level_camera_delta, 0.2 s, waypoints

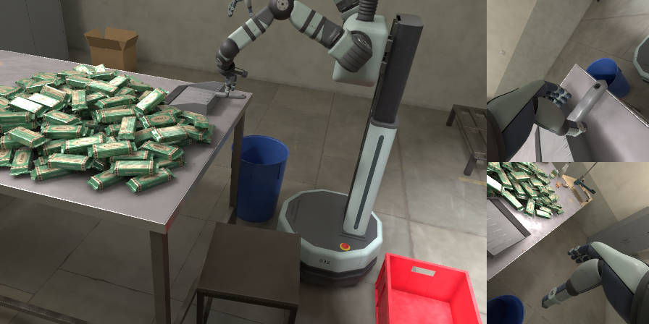R 20 399 1790, 0 100 0, -97 0 26, 81, tips 13 -10 103, 18 89 104, 3 90 105, -11 90 102. L -10 640 1540, -7 100 2, -24 1 -97, 52, tips 13 -7 105, 18 -72 106, 3 -72 105, -10 -73 102. Camera 1544, 4 54 84, 100 -7 0

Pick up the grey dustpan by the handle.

R500500500500500500500 L500527500500500500501t500500500i500500500m500500500r500500500
